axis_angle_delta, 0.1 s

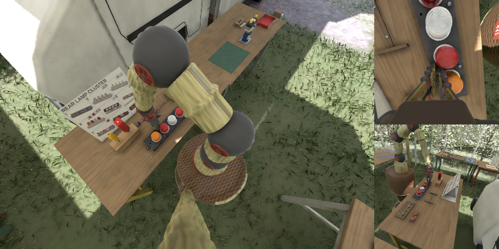R 410 119 60, 0 0 -100, -100 -2 0, 8. Base. Camera 22 158 897, 31 -24 -92, -60 -80 0

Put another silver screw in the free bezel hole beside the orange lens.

position: 0.0 0.0 -0.4; rotation: -0.93 -0.12 0.35 0.1; gripper: 0.0
base: 0.0 0.0 0.0
